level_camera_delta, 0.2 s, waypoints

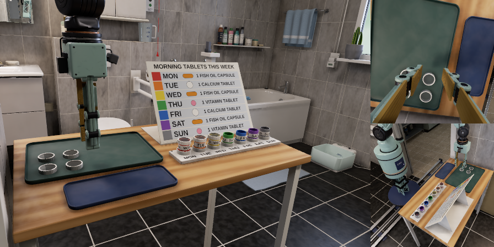R -240 266 684, 2 100 1, 51 0 -86, 54. Camera 356, 2 30 95, 100 -6 0

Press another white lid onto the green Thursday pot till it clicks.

R469520487499500502500
